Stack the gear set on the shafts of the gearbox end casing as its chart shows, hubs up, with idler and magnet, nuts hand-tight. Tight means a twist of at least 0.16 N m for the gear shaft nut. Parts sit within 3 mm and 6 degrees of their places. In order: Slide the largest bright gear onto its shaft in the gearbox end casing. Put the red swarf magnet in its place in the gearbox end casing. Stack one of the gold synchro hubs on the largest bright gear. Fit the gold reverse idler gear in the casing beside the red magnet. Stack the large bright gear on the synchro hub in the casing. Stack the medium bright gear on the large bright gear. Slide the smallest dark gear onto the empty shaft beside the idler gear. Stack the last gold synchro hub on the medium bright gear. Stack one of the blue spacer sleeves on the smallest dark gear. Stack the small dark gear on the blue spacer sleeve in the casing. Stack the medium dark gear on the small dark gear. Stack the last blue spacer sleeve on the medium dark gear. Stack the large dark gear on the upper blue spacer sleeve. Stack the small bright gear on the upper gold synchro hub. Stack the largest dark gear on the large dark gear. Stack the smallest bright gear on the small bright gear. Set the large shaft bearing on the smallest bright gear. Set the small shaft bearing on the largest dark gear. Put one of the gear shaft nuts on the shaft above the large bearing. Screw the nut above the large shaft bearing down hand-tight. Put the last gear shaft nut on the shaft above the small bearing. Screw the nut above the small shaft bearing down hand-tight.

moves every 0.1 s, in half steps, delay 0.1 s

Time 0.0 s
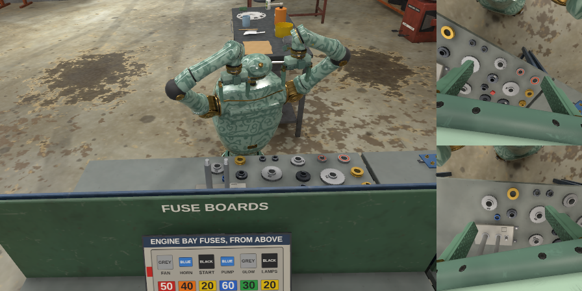C536 R508668563501600500596499527110e446647552 L580662582499600499596501527110e636642610

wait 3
Re498498499 Le503498497
hold
Re497496497 Le505494497
Re495494496 Le507492498
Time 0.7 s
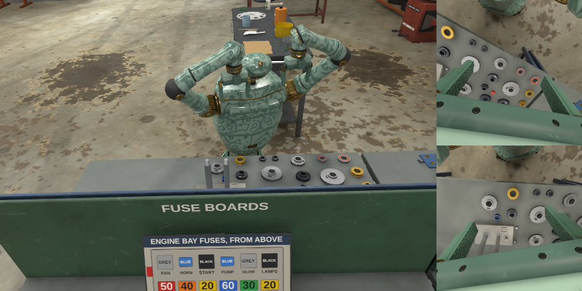C536 R508668563501600500596499527110e446647552 L580662582499600499596501527110e637642610

R499500502e495492496 Le507492498
Re495492496 Le507492498
R500500500e495490496 L500502500e507490498
Re495488496 Le508490499
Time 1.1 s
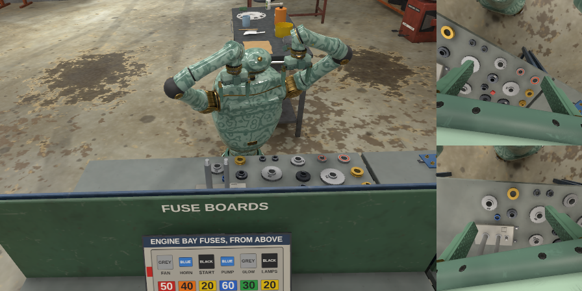C536 R508668563501600500596499527110e445645552 L580662582499600499596501527110e638640609

Re494488498 Le508488499
Re494486498 Le508486499
R500500500e493486499 Le508484499
Re493484499 Le507484501
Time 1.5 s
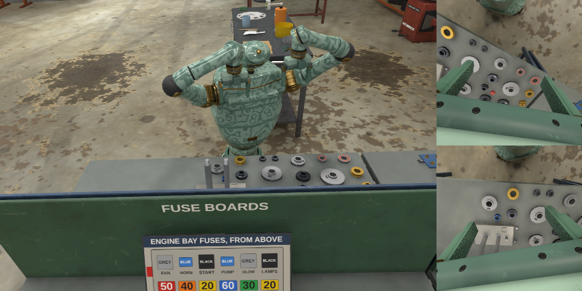C536 R508668563501600500596499527110e443642551 L580662582499600499596501527110e640637609

Re492484501 Le509484502
Re492484501 Le509484502
Re492484501 Le507482504
Re492482501 Le506482502
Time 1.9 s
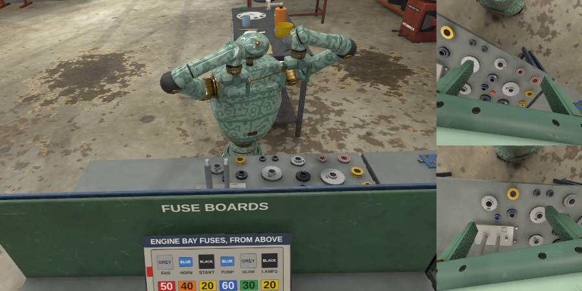C536 R508668563501600500596499527110e442638551 L580662582499600499596501527110e641633609

Re492482501 Le506482502
Re493482502 Le507482504
Re493482502 L502498501e507482504
Re493482502 Le506480505
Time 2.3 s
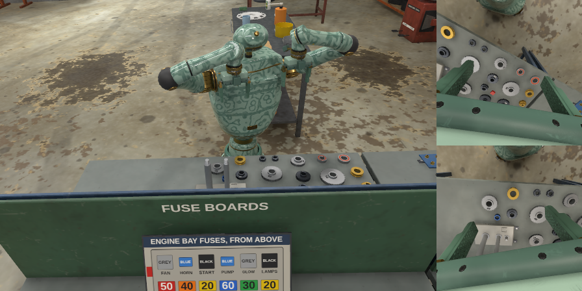C536 R508669563501600500596499527110e440634551 L580662582499600499596501527110e643629610

Re493482502 Le505480504
Re493482502 Le503482503
R500498500e493482502 Le503482503
Re493482502 Le505482504
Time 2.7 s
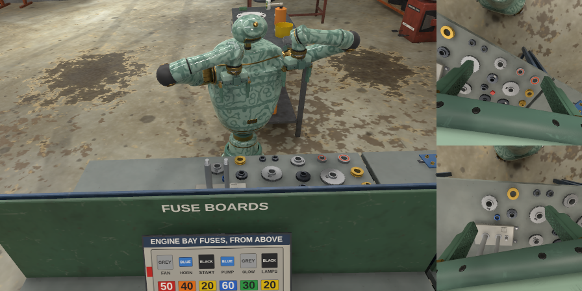C536 R508669563500600500596499527110e439630552 L580662582500600500596501527110e644625611

Re495480503 Le505480504
Re495480503 Le503480503
Re495482503 Le503480503
Re495482503 Le503482503
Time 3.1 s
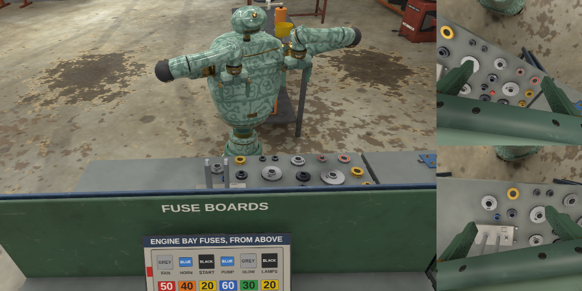C536 R508668563500600500596500527110e438626552 L580662582499600500596501527110e645621611

Re495482503 Le503482503
Re496482502 Le503482503
Re496482502 L499496502e503480503
Re495482503 Le502480501
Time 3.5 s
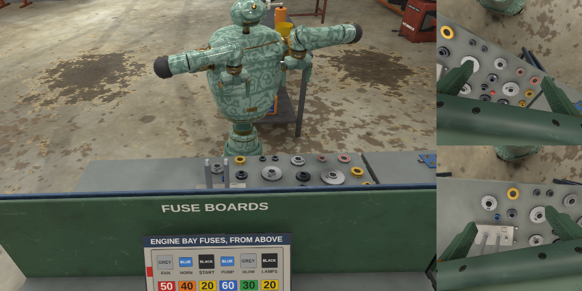C536 R508668563500600500596500527110e438622553 L580662582499600500596501527110e645617612

Re496482502 Le502482501
R500498500e496482502 Le503482503
Re496484502 Le502484501
Re496490502 Le503490503
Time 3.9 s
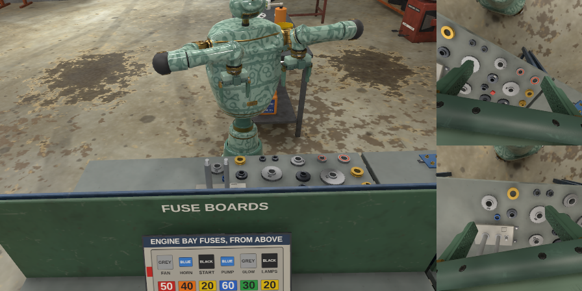C536 R508668563500600500596500527110e437618553 L580662582500600500596501527110e645612612

Re497492503 Le502490501
R500496500e499492502 L500496500e502492501
Re499492502 Le502492501
R500498503e497494500 Le502494501
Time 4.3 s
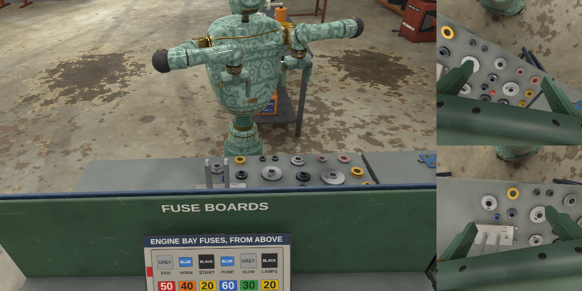C536 R508668563500600500596500527110e437616553 L580662582499600500596501527110e645610612

hold
hold
hold
Re497498500 Le500498500
hold
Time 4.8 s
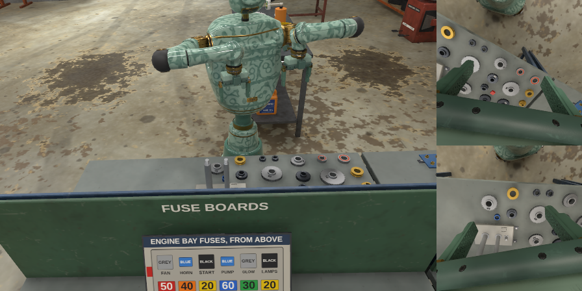C536 R508668563500600500596500527110e437615554 L580662582499600499596501527110e646609612

hold
hold
R502498501501500498500
R512500505505498494500
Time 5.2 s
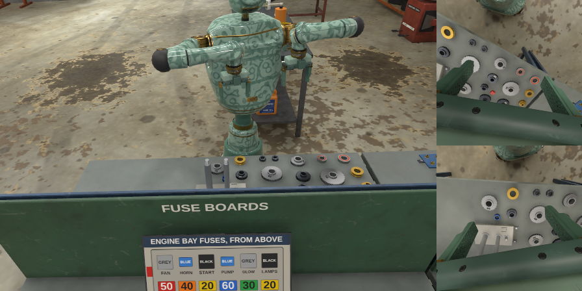C536 R508668563501600500596499527110e437615554 L580662582500600499596501527110e646609612

R527504512514494486500e504512498
R544504518525492479500e501520496
R563500521533494470500e505526494
R580494522539496459500e505534494
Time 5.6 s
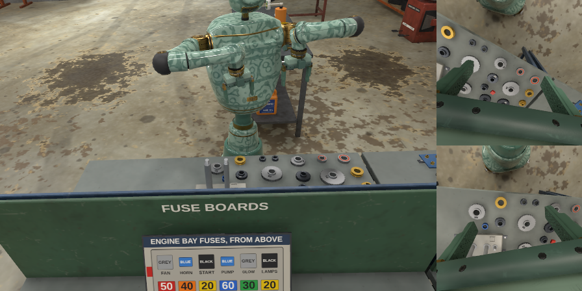C536 R515669566512598514594484530110e437617553 L580662582500600499596501527110e645609612

R595482516545500449500e505546494
R606466504547508440500e504550495
R612452483547518433500e498552499
R609442455544532430500e499556502
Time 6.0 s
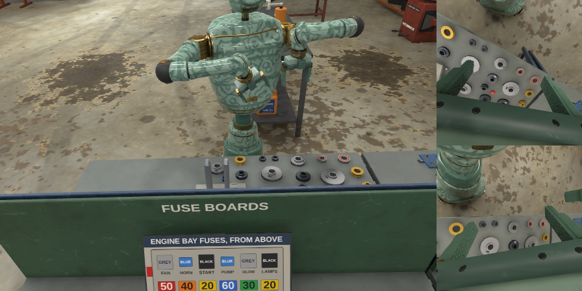C536 R537664568549576542579441516110e439626551 L580662582500600499596501527110e645609612

R598440422542544433500e500558503
R580444390539552436500e501556506
R558458366534560445500e502554507
R536476356530562457500e501550508
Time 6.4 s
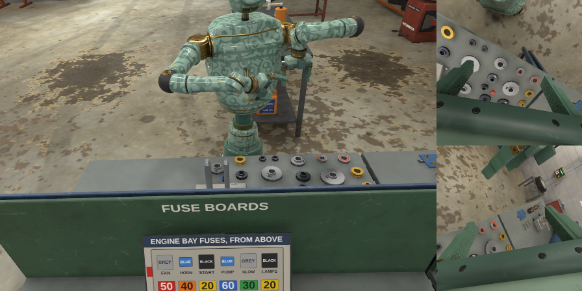C536 R556652548589531535541413473110e440637552 L580662582500600499596501527110e645609612

R513494361527560468500e501546508
R498508379522552477500e497538510
R489514403516542484500e498528509
R488514433509530492500e498518506
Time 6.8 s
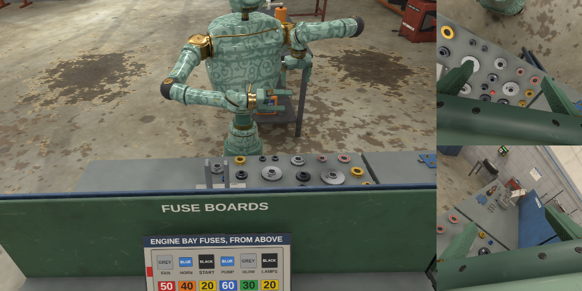C536 R558652520600507499505415448110e440647553 L580662582500600499596501527110e645609612

R492508465505518497500
R497502487
hold
hold
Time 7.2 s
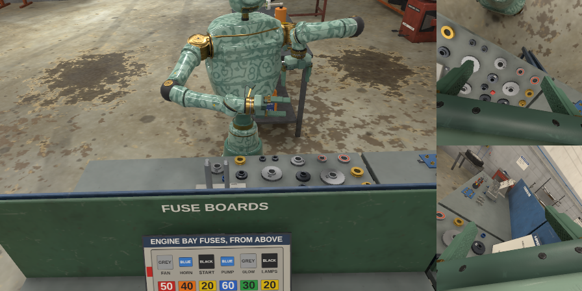C536 R557654513599505489498417445110e440649554 L580662582500600499596501527110e646609612

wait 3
R500498503
hold
R499498502
hold
hold
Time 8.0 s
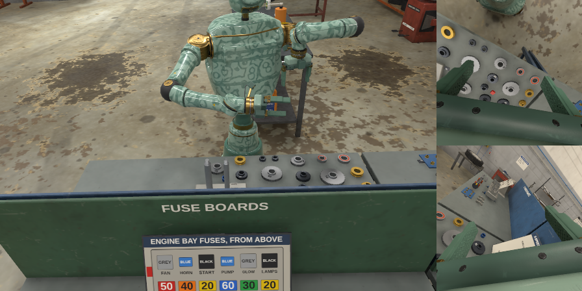C536 R557653513599505489497417445110e440649554 L580662582500600499596501527110e645609612

R500500500501500498500
R504508498505504497500
R508522494516512493500
R511542486529522490500
R511570480542532490500
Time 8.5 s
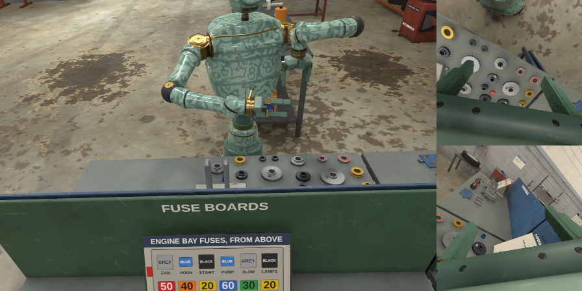C536 R558656512599502485493420440110e441652555 L580662582500600499596501527110e645609612

R505598481552538491500
R497632487563544495500e516582537
R490658502570548503500e517586548
R481678526571546512500e517584555
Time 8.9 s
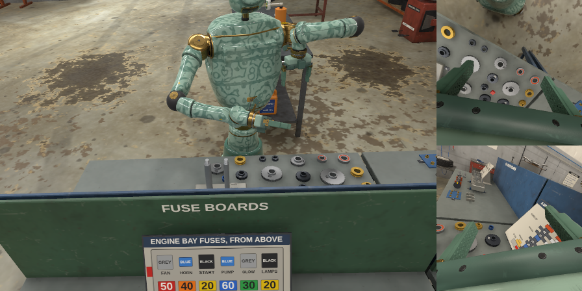C536 R559677508591507460468449420110e444667560 L580662582500600499596501527110e646609612

R473680548570540516500e513576560
R469666566564532519500e511566559
R473638571554526519500e509552552
R480596562539516516500e508536538
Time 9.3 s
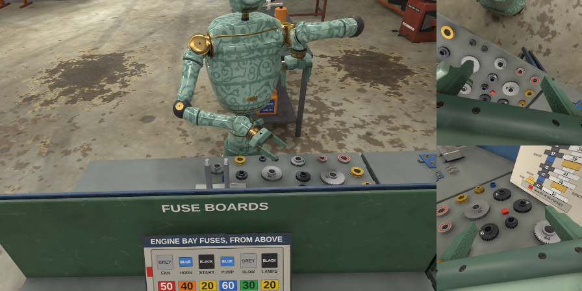C536 R552719520572545447445491417110e447686575 L580662582500600499596501527110e645609612

R486558543524508512500e504520524
R493522518511504506500
R499504504
hold
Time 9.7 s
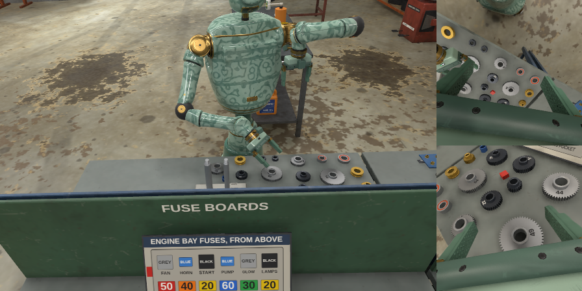C536 R550730527565557450440500420110e448689579 L580662582500600499596501527110e645609612

hold
hold
L494502501500500503500
L489504501501500506500
L482508500501502511500
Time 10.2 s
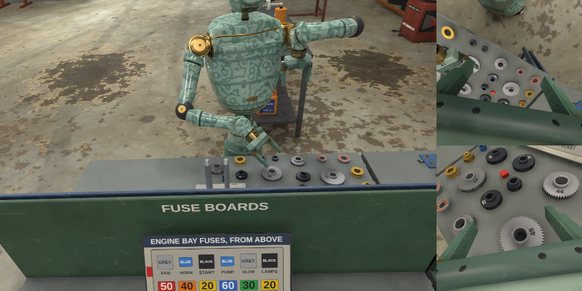C536 R550730527565558451440500420110e448689579 L579662582498600500596502527110e646610612

L470510501503502518500e503512500
L462512502504502524500e501516498
L452512502504502527500e505524497
L445510501505500532500e505530497
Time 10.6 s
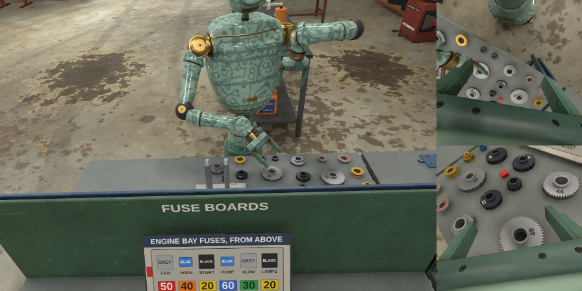C536 R550730527565558451440500420110e448689579 L573664582486599502596513526110e646613612

L433508502508498540500e507536495
L428504503510494544500e503536497
L423496502511490550500e503542500
L420486499512486554500e504548501
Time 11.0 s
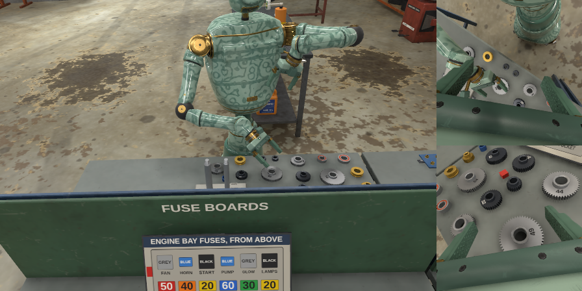C536 R550730527565558450440500420110e448688579 L559666582459591507588537529110e646620610

L420478494514482558500e507554504
L422466485517476561500e508554506
L429456476520470563500e504554508
L441450465523464566500e503558513
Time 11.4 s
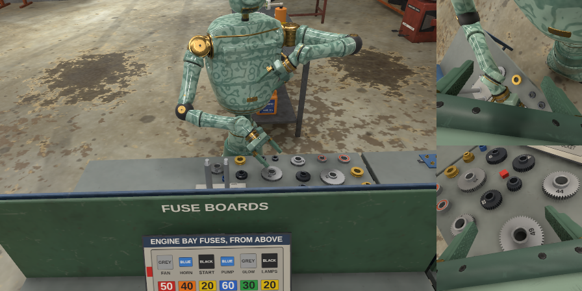C536 R550730527565558451440500420110e448689579 L542662581424565507561565545110e647630610

L457446449526458566500e503562515
L477448434529454565500e503560518
L498458421533448564500e501562521
L520470410536442560500e498562524
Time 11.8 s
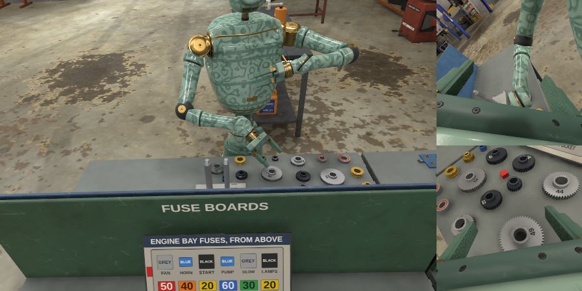C536 R550730527565558451440500420110e448689579 L532651570403522489508571570110e647642613

L540486404537440556500
L561510400541436551500
L580534405542434547500
L595558413543432543500e495556535
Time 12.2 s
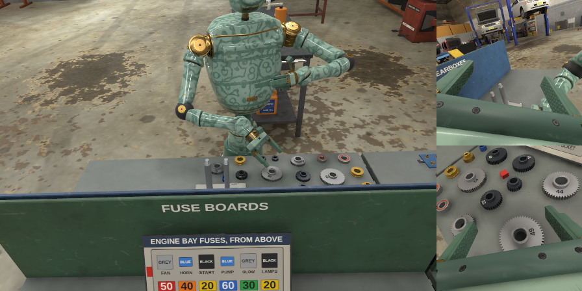C536 R550730527565558450440500420110e448689579 L540648549415492448449540576110e647654618

L605578429543432536500e492554535
L611598446544432528500
L612612468543434523500
L610620489543436517500
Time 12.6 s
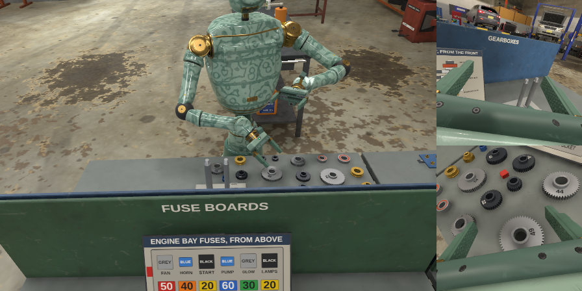C536 R550730527565558451440500420110e448689579 L563664533454496411411500546110e646665626

L606624510542440511500
L599620527541444507500e492530532
L589612540537450502500e493524531
L579604549535456498500e491524529
